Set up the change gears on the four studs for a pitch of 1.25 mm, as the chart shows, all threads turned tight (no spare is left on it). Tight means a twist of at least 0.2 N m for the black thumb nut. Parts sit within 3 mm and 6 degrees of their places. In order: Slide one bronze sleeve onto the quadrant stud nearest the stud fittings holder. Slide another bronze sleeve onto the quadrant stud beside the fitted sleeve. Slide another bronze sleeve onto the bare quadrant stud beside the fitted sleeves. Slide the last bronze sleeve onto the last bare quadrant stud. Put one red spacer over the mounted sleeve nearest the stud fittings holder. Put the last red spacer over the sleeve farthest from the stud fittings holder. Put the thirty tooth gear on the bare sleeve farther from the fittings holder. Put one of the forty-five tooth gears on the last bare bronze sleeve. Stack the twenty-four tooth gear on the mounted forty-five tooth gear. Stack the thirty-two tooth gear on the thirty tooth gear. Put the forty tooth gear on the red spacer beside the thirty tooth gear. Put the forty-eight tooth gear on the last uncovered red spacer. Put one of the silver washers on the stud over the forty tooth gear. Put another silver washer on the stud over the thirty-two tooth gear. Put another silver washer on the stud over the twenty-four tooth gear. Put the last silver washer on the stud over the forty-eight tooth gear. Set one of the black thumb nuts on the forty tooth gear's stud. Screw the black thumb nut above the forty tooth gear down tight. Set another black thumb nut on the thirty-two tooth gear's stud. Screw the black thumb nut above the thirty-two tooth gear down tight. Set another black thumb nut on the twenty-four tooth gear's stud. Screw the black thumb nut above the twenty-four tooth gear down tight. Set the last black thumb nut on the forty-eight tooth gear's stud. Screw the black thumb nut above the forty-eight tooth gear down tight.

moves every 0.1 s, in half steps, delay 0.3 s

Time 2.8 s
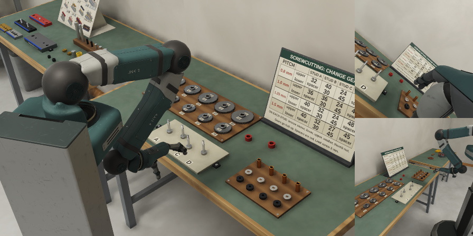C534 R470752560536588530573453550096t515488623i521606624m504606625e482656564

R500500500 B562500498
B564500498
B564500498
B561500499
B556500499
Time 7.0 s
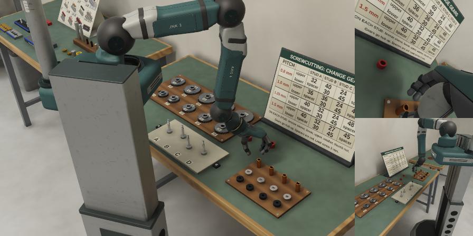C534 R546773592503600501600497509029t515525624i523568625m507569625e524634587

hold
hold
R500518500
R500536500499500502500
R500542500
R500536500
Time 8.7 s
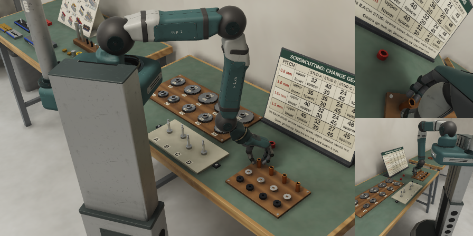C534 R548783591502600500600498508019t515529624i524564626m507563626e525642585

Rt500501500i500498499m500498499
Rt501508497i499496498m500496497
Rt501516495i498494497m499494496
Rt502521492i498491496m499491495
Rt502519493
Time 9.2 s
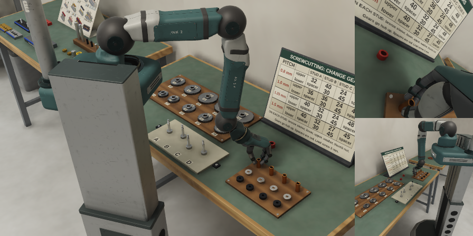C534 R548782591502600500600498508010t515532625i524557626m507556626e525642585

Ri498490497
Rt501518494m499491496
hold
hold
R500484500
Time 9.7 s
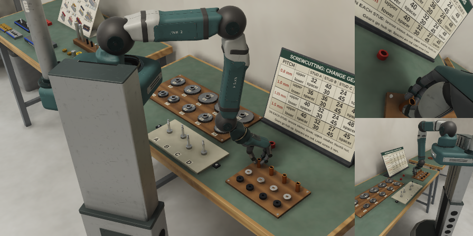C534 R548783591502600500600498508007t516535624i524557625m506556625e525642585

R495468502
R473456513500496500500
R446454527500490500500
R426462537500486500500
R413470544500484500500
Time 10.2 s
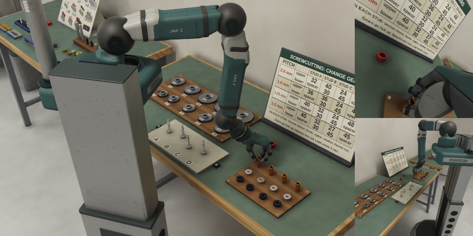C534 R547779591502600500600498508006t516535624i524557626m505555625e525639585

R408474546500480500500
R408476546500480500500
R409476548502478501500
R409476548500474500500i498489496
R410480547500472500500
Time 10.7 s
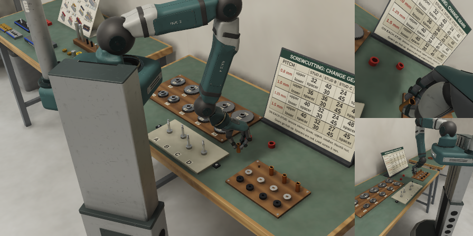C534 R527769600502600500598498522006t516535624i524557626m505555625e523632596

R416486543502474501500
R437500533501478503500
R457512523499484502500
R478510513
R493504505502498501500
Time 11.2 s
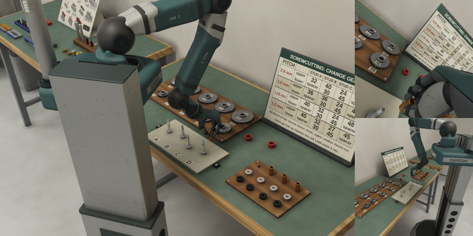C534 R503763613503600501590497544006t515535624i525556626m505555625e516634615

hold
hold
R502508501
R501516503
R502526501
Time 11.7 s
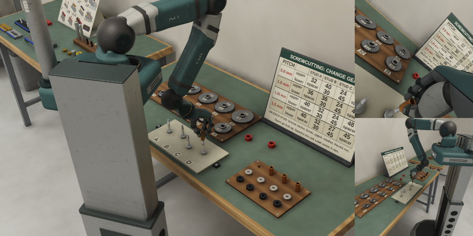C534 R498765616502600501586498550006t515535624i525556626m505555625e513637621

R500534500
R498540499t501517494i497489495
R500542500
R501538498
R501532498
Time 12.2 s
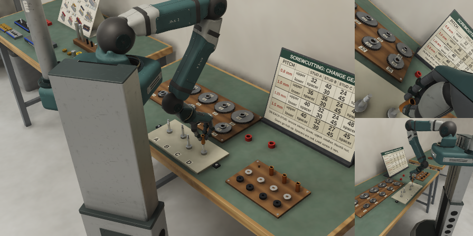C534 R498771616502600501586498550006t515535624i525556626m505555625e514643621

R500520500
hold
hold
Rt501514495i497493497m500494497
Rt500505499i499497499m500498499
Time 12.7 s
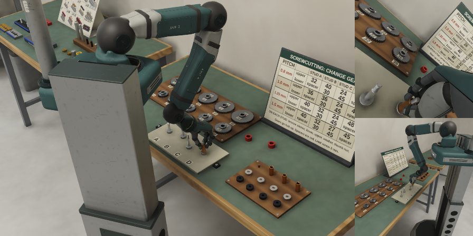C534 R498780616502600501586498550006t515535624i525555625m505555625e513652621

Rt500499500i500501500m500501500
Rt500497500i501503500m500503500
Rt500496500i501505500m500505500
Rt501493500i500509500m500509500
Rt501496500i499507500m501507500
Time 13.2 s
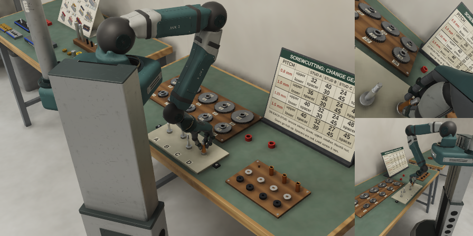C534 R498780616502600501586498550008t514533624i524556625m505556625e513652621

Rt501499500i499504500
R500498500t500501500
R500488500
R500474500
R500456500
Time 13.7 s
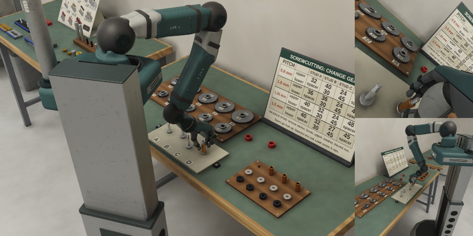C534 R498780616502600501586498550023t515527624i524565625m506565625e513652621

R504442497500502500500t500495500i500505500m500505500
R521440486500508500500
R542448474500516500500
R567476460500526500500
R586506449500530500500
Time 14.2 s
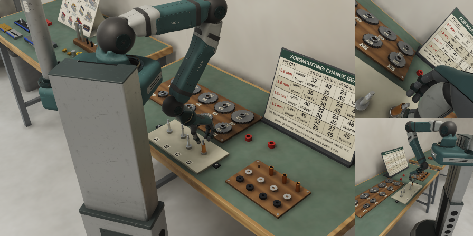C534 R498771616502600501587498550024t515527624i524566625m506567625e514643620

R593520443500530500500
R594522442500528500500
R592522441500526500500
R592520441500524500500
R592520441498520499500
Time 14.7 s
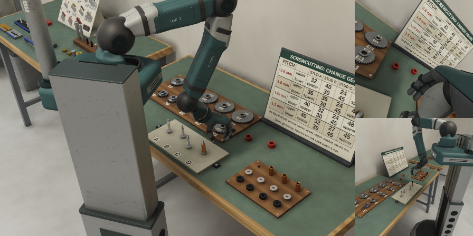C534 R516766605502600501596498528032t515523624i524570625m506571625e521632602

R592520441498518499500
R591520443500518500500
R585520446501516498500
R566514457499510497500
R545510469498506499500
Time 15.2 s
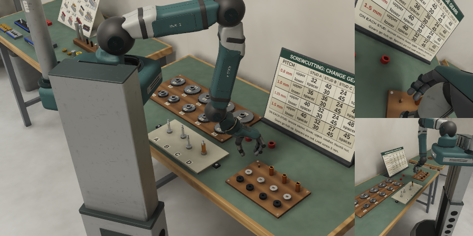C534 R541772589501600500600499507032t515523624i524570625m506571625e524633584

R521504484500504500500
R507500495
hold
hold
R498514499
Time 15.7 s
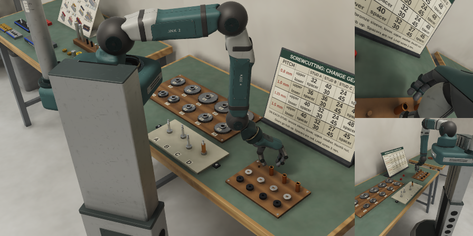C534 R557776579501600500600499498032t515523624i524570625m506571625e525636576

R498528499
R498530499
R500526500
R500516500
R500504500
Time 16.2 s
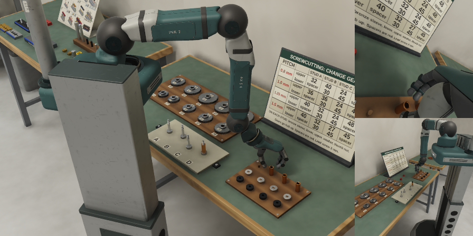C534 R557779579502600500600498498032t515523624i524570625m506571625e525639576

hold
Rt500505500i500496500m500495500
hold
Rt500505500i500496500m500495500
Rt500504500i500496500m500495500
Rt500504500i500496500m500495500
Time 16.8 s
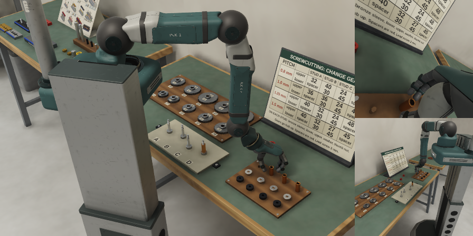C534 R557783579502600500600498498031t515524624i524570625m506570625e525642576

Rt500504500i500495500m500495500
Rt500504500i500495500m500495500
Rt500504500i500495500m500495500
Rt500504500i500495500m500494500
Rt500499500i500495500m500499500
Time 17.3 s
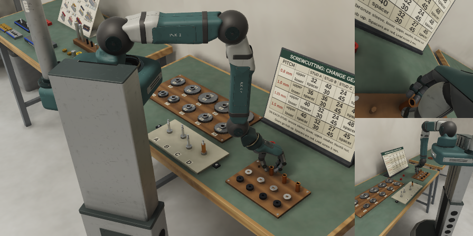C534 R557783579502600500600498498016t515531624i524563625m506561626e525642576

Rt500505498i499498499m500498498
Rt501513496i498496498m500495497
Rt502519493i498495497m500492496
Rt501514496m500494498
Rm499494497
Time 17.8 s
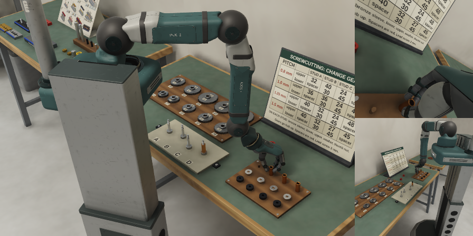C534 R557782579502600500600498498010t515532625i524557626m506557626e525642576

Rt501512496
hold
hold
R500484500
R496468503
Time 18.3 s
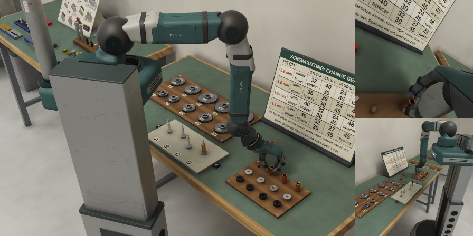C534 R557783579502600500600498498007t516535624i524558625m506557625e525642576

R474458516500496500500
R448458532500492500500
R431466544500488500500t500513496i499493498
R421476552500484500500t500515495i499492498m500493497
R415480554500482500500t500517494i498491497m500492496
